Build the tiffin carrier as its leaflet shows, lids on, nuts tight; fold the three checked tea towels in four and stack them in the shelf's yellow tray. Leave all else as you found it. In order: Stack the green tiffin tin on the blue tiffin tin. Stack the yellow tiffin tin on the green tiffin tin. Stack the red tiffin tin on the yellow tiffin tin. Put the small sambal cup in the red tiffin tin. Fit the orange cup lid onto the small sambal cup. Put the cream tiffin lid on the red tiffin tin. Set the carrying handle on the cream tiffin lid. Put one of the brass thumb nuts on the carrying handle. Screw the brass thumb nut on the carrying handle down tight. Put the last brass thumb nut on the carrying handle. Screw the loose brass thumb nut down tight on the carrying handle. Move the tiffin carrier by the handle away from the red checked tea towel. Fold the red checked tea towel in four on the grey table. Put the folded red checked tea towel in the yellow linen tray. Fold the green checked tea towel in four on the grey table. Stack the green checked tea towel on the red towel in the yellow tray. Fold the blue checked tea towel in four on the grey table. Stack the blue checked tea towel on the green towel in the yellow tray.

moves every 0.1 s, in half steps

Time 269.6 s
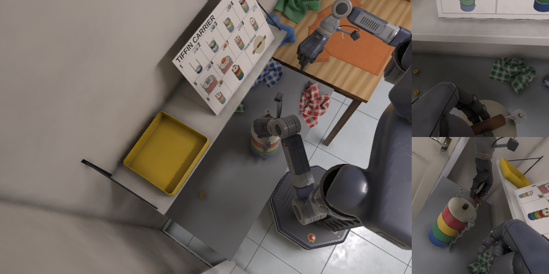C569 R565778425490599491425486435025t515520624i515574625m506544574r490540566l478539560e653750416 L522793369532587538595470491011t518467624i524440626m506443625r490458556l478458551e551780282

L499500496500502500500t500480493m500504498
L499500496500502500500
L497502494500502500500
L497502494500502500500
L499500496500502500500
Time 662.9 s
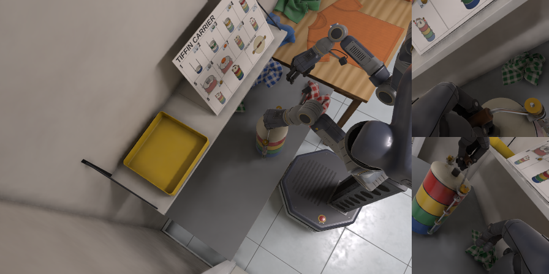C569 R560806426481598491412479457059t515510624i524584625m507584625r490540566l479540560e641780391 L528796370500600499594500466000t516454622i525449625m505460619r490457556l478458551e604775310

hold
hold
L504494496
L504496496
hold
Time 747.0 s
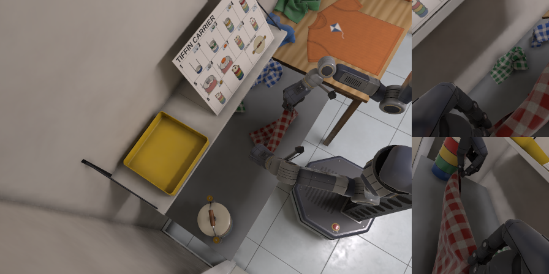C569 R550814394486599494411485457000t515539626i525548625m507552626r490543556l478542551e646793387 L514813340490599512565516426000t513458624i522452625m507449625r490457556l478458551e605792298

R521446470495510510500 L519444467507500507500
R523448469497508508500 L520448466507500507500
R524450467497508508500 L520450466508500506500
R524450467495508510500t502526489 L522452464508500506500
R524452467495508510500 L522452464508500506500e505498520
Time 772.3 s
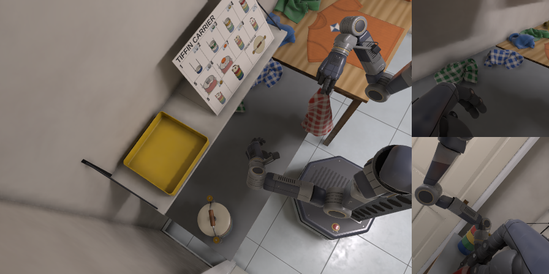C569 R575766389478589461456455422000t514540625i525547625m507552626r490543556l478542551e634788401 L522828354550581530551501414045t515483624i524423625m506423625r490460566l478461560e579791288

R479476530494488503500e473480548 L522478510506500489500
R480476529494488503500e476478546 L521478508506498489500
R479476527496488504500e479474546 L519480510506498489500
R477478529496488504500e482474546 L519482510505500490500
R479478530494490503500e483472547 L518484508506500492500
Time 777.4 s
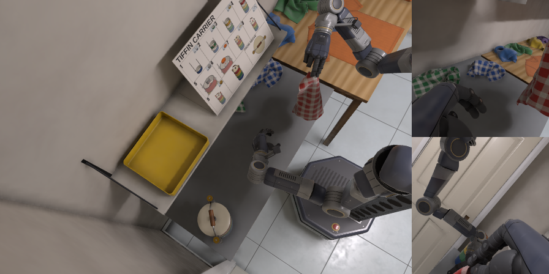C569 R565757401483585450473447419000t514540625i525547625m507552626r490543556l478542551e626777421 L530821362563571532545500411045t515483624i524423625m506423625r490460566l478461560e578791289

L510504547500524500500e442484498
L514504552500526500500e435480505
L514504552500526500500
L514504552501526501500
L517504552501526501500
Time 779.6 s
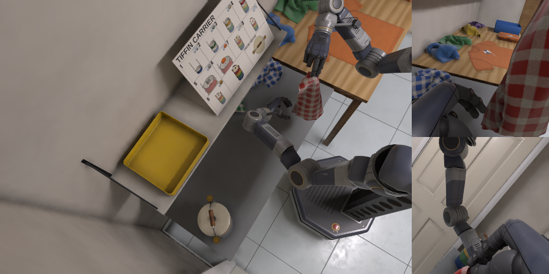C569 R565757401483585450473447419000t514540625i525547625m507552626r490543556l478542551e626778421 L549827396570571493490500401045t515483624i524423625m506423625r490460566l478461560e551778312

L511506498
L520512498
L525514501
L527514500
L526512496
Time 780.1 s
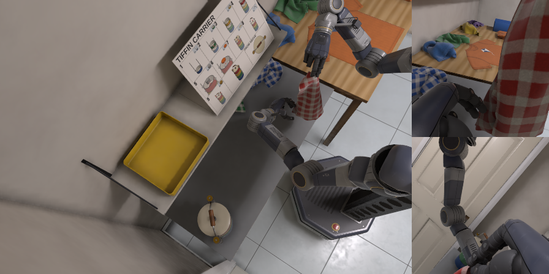C569 R565757401483585450473447419000t514540625i525547625m507552626r490543556l478542551e626778421 L554830396570571493490500401045t515483624i524423625m506423625r490460566l478461560e554780311

L524508494e506506489
L522504491
L521504487
L521504487
L519500488
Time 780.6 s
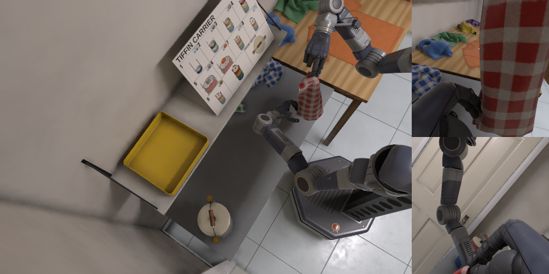C569 R565757401483585450473447419000t514540625i525547625m507552626r490543556l478542551e626778421 L559832394570571493490500401045t515483624i524423625m506423625r490460566l478461560e557783307

L512500492
hold
hold
hold
hold
hold
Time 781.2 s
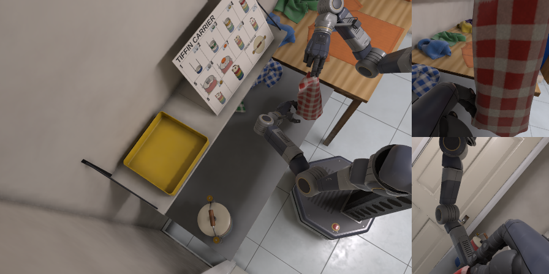C569 R565757401483585450473447419000t514540625i525547625m507552626r490543556l478542551e626778421 L560832393570571493490500401045t515483624i524423625m506423625r490460566l478461560e558783306

Lt500495500i500505500m500505500
hold
Lt500495500i500505500m500505500
Lt500496500i500505500m500505500
Lt500496500i500505500m500505500
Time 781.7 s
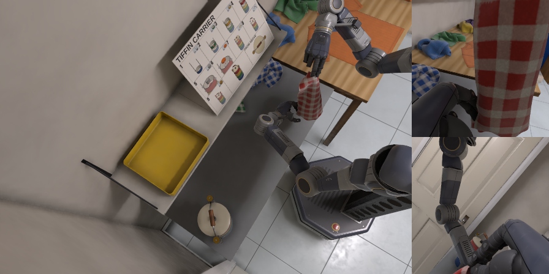C569 R565757401483585450473447419000t514540625i525547625m507552626r490543556l478542551e626778421 L560832393570571493490500401034t515478624i524429625m506429625r490460566l478461560e558783306

Lt500496500i500505500m500505500
Lt500496500i500505500m500505500
Lt500496500i500505500m500505500
Lt500496500i500505500m500505500
Lt500496500i500505500m500505500
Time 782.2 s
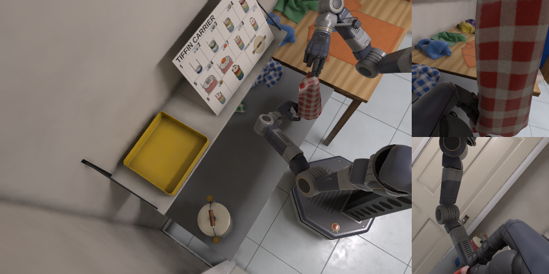C569 R565757401483585450473447419000t514540625i525547625m507552626r490543556l478542551e626778421 L560832393570571493490500401021t515472624i524437625m506436625r490460566l478461560e558783306

Lt500496500i500505500m500505500
Lt500496500i500505500m500505500
Lt500495500i500505500m500505500
Lt500495500i500506500m500505500
Lt500495500i500506500m500505500
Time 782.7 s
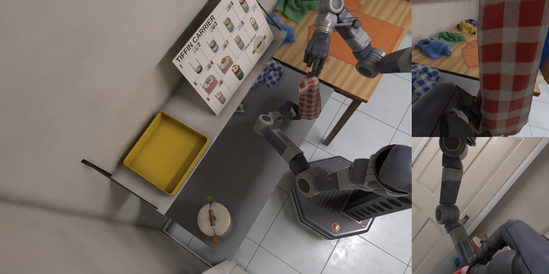C569 R565757401483585450473447419000t514540625i525547625m507552626r490543556l478542551e626778421 L560832393570571493490500401007t515466624i524444626m506444625r490460566l478461560e558783306

Lt500495500i500506500m500505500
Lt500495500i499506499m500505500
Lt500495500i499505499m500506500
Lt500493500
Li499502499m500502499
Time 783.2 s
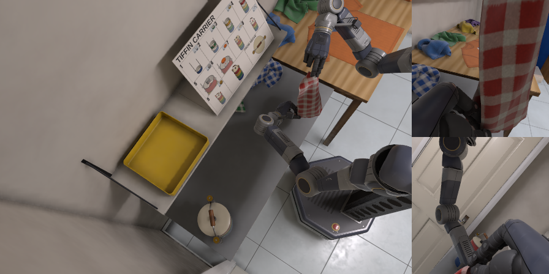C569 R565757401483585450473447419000t514540625i525547625m507552626r490543556l478542551e626778421 L560832393570571493490500401000t515463626i524451625m507450627r490460566l478461560e558783306

Lt501488496i498505498m499506496r500500499l500500499
Lt502480492i497510496m498511494r500500497l501500497
Lt503474488i496514494m498515492
Lt503474489r500500497l501499497
Lr500500497l501499497
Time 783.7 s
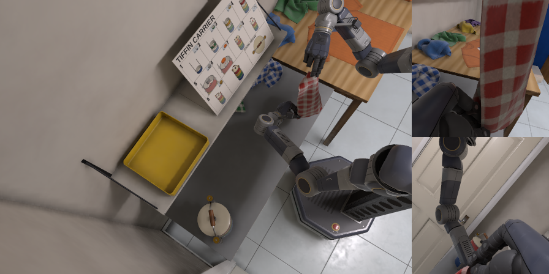C569 R565757401483585450473447419000t514540625i525547625m507552626r490543556l478542551e626778421 L560832393570571493490500401000t514460625i526453625m505451626r490460563l479461557e558783306

Li494509496r500500497
Lr500500497l500500498
Lr500500497l500500498
Li496510495l500500498
Lr500499498l500499498
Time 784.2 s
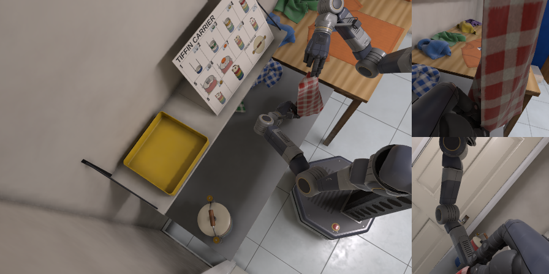C569 R565757401483585450473447419000t514540625i525547625m507552626r490543556l478542551e626778421 L560832393570571493490500401000t513460625i524452625m505451626r491460559l479460553e558783306

hold
Lr499499499l500499499
Lr499499499l500499499
hold
Lr500499499l500499499
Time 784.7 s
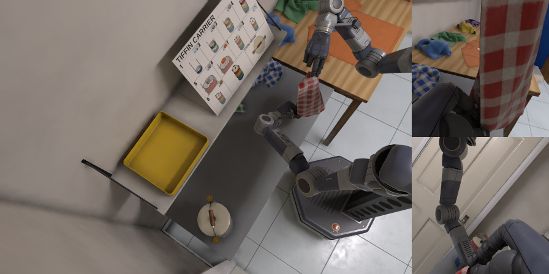C569 R565757401483585450473447419000t514540625i525547625m507552626r490543556l478542551e626778421 L560832393570571493490500401000t513460625i524452625m505451626r490459557l478459551e558783306

Lr500499499
hold
Lr500498499
hold
hold
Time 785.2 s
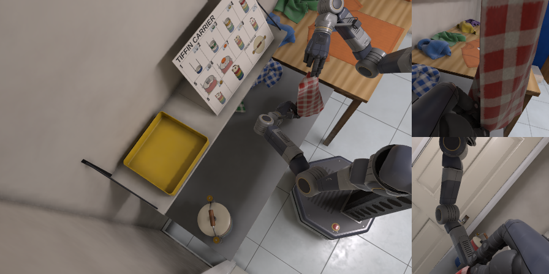C569 R565757401483585450473447419000t514540625i525547625m507552626r490543556l478542551e626778421 L560832393570571493490500401000t513460625i524452625m505451626r490457556l478458551e558783306

hold
hold
hold
hold
R502502496500504500500 L496494487501496501500
R505506493501510499500e518506500 L490488474501492501500
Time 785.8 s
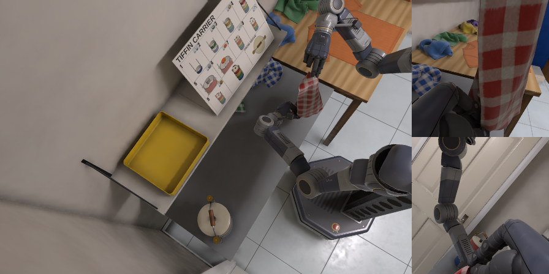C569 R565757401482585451471447420000t514540625i525547625m507552626r490543556l478542551e626778420 L559831392570571495492500400000t513460625i524452625m505451626r490457556l478458551e559784305

R506510489501514499500e530510503 L485482462503486503500
R506512489504518499500e535514500 L483476451504484504500
R508514488504520499500e537516496 L480474445504482504500
R508514488504522499500e533518486 L477472445504480504500
R506516489503522497500 L477472445504480504500
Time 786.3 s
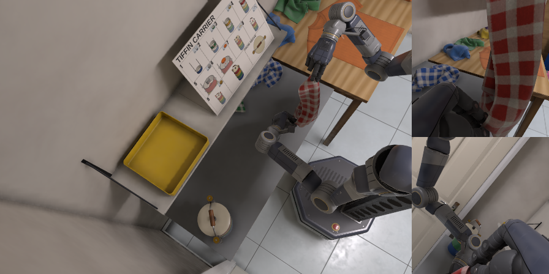C569 R566761399476587457457451424000t514540625i525547625m507552626r490543556l478542551e635782419 L554826381567574508507504400000t513460625i524452625m505451626r490457556l478458551e571789293

R505516488503520497500 L477472445504480504500
R506516486504520499500 L477472445503482506500
R508516488504522499500 L479470446504482507500
R508516488503522497500 L482466447504482507500m500512493
R506516486503522497500 L482466447504482507500
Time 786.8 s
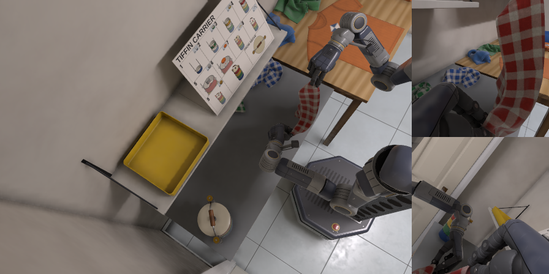C569 R567766396469589466440454434000t514540625i525547625m507552626r490543556l478542551e642787410 L546817365559577524527509404000t514459625i524452625m506451626r490457556l478458551e587793291

R506518486503522497500 L481464449502484509500
R508518488503522497500 L483462451504484510500
R508518488503520497500 L483462451504484510500
R505518488503520497500 L483462451504484510500
R506518486502522496500 L486460451502484511500
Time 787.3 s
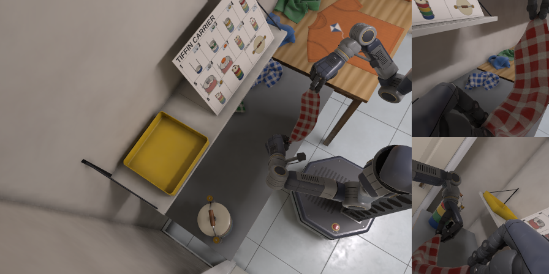C569 R568772393466591475426458447000t514540625i525547625m507552626r490543556l478542551e648791399 L540807352546581536541516410000t514460625i524452625m508452626r490457556l478458551e596793294

R508518488502522496500 L487458453502484511500
R508518488503522497500 L485458454504484510500
R506518486503522497500 L485458454505484512500
R506518486502522496500 L485458454504484513500
R508518488503520494500 L485458454502484511500m497511494
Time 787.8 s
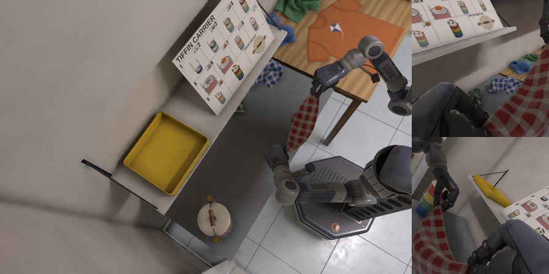C569 R569777390465592484415462463000t515540625i525547625m507552626r490543556l478542551e655793385 L535795340530584545553524419000t515460625i525452625m508452625r490457556l478458551e600793297

R506520489504520496500 L485458454502484511500
R505520488503522497500 L485460454505484512500
R506518486503520497500 L487462455504486510500
R506514489503518497500 L488464460504488510500
R506512492501516499500 L492470470502490509500
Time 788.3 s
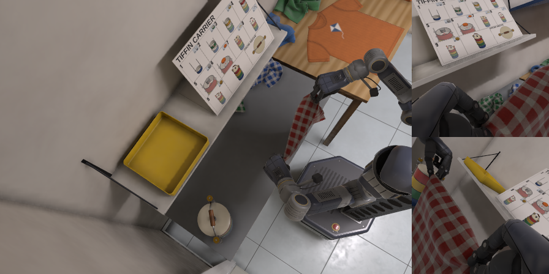C569 R570782387466594493409465478000t515540625i525547625m507552626r490543556l478542551e663792373 L530785328514585551560533427000t515460625i525452625m508452625r490457556l478458551e598793297

R504508496500512497500 L494480478500492506500
R503504497 L499490490500496503500
hold
hold
hold
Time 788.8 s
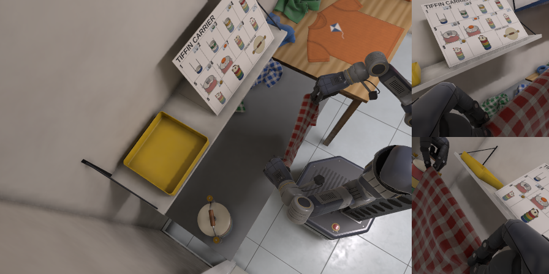C569 R571783387467594494408466482000t515540625i525547625m507552626r490543556l478542551e665791370 L529783326512585551562534429000t515460625i525452625m508452625r490457556l478458551e597793297

hold
hold
hold
hold
hold
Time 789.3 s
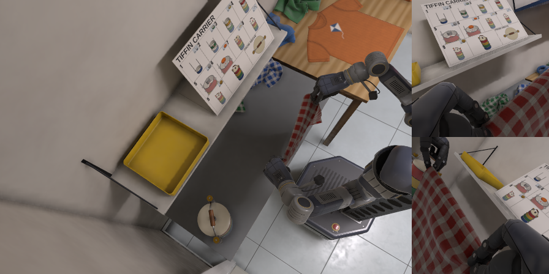C569 R571783387467594494408466482000t515540625i525547625m507552626r490543556l478542551e665791370 L529783326512585551562534429000t515460625i525452625m508452625r490457556l478458551e597793297

hold
hold
hold
hold
hold
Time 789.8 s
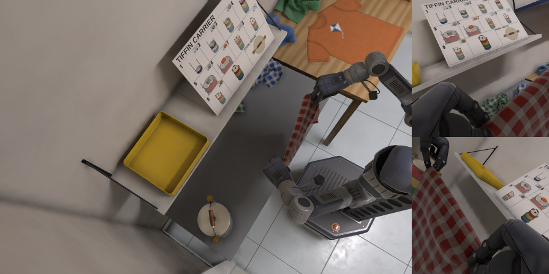C569 R571783387467594494408466482000t515540625i525547625m507552626r490543556l478542551e665791370 L529783326512585551562534429000t515460625i525452625m508452625r490457556l478458551e597793297

hold
hold
hold
hold
hold
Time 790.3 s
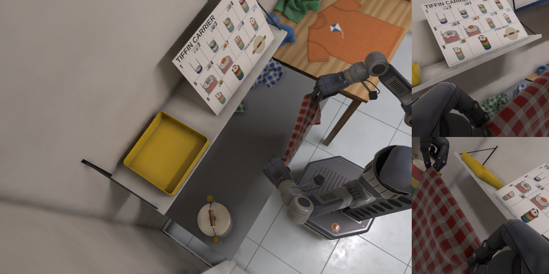C569 R571783387467594494408466482000t515540625i525547625m507552626r490543556l478542551e665791370 L529783326512585551562534429000t515460625i525452625m508452625r490457556l478458551e597793297

hold
hold
hold
hold
hold
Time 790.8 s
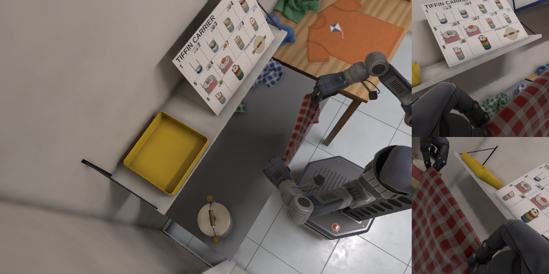C569 R571783387467594494408466482000t515540625i525547625m507552626r490543556l478542551e665791370 L529783326512585551562534429000t515460625i525452625m508452625r490457556l478458551e597793297

hold
hold
hold
hold
hold
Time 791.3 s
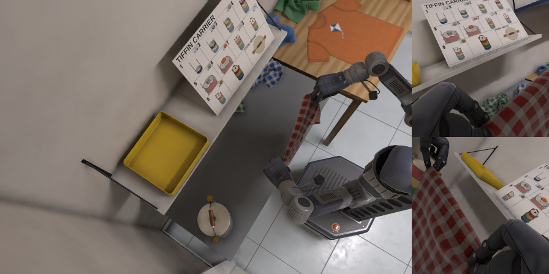C569 R571783387467594494408466482000t515540625i525547625m507552626r490543556l478542551e665791370 L529783326512585551562534429000t515460625i525452625m508452625r490457556l478458551e597793297

hold
hold
hold
hold
hold
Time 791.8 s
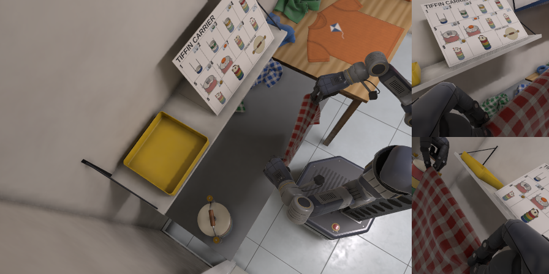C569 R571783387467594494408466482000t515540625i525547625m507552626r490543556l478542551e665791370 L529783326512585551562534429000t515460625i525452625m508452625r490457556l478458551e597793297

hold
hold
hold
hold
hold
R509508495 L507502493500498500500
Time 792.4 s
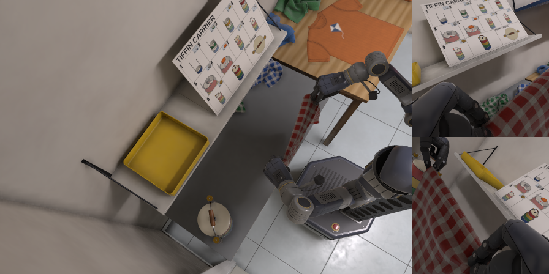C569 R571783387467594494408466482000t515540625i525547625m507552626r490543556l478542551e665791370 L529783326512585551562534429000t515460625i525452625m508452625r490457556l478458551e597793297

R516518488500500497500 L515508487496498498500
R525528483502500493500 L522514483493498498500
R529534479503500492500 L527518479493496498500
R531536478503500492500 L530520476492496497500
R529538479500500492500 L530520476490496495500
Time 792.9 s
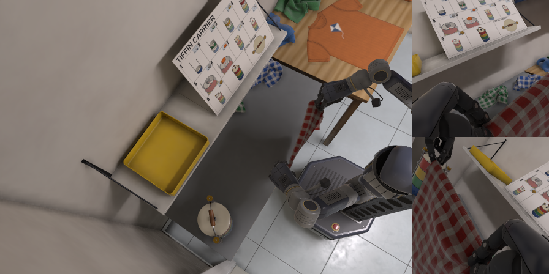C569 R577791382472596495406472481000t515540625i525548625m507552626r490543556l478542551e673786360 L535787321512588546564529429000t515460625i525452625m508452625r490457556l478458551e602793301

R527540479502500490500 L528526477490496495500
R525544480502500490500 L525530480490496495500
R522548483502500490500 L521534481489498494500
R519552485502502487500 L518538484488498492500
R516556488504502486500 L513544488488498492500e513494521
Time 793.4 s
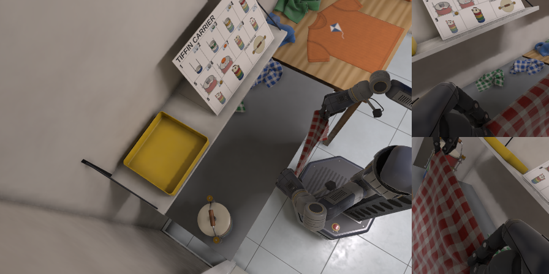C569 R583804377482598497403482481000t515540625i525548625m507552626r490543556l478542551e681780352 L541797315515591538568518429000t515460625i525451625m508452625r490457556l478458551e608791307

R512558492504500486500 L510548491488498492500
R507560496502500487500 L506550495488500492500
R506560497502500487500 L503550497488500492500
R506558497504500486500 L503544497489500494500
R506554497505500488500 L503538497492500494500
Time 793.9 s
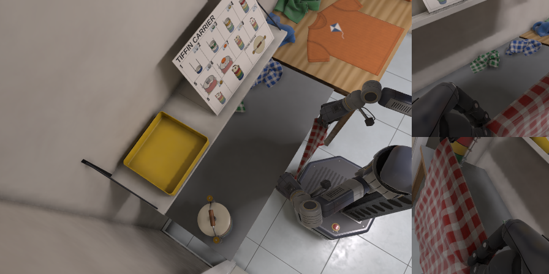C569 R585820375495600499402495481000t515540625i525548625m507552627r490543556l478542551e682780352 L543810314522594528569505428000t515460625i525451625m508452625r490457556l478458551e611790310

R506542497503500492500 L503530497493500495500
R503530497500500494500 L503520497494500497500
R503516500 L502510496
L501502499
hold
